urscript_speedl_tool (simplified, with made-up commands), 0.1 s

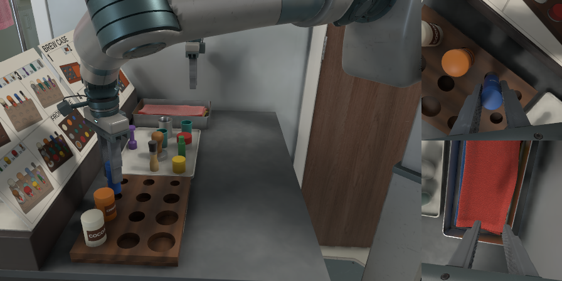R -62 428 1314, 0 100 0, 3 0 100, 39. L -236 474 732, 0 100 -1, -69 0 72, 31. Base. Camera 571, 1 46 89, 100 -1 0

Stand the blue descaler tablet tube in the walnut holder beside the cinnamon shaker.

right: speedl(in_tool([0.000, 0.000, 0.000, 0.00, 0.00, 0.00]), a=5)
right: rq_move(178)
left: speedl(in_tool([0.000, 0.000, 0.000, 0.00, 0.00, 0.00]), a=5)
left: rq_move(204)
set_base([0.000, 0.000, 0.00])
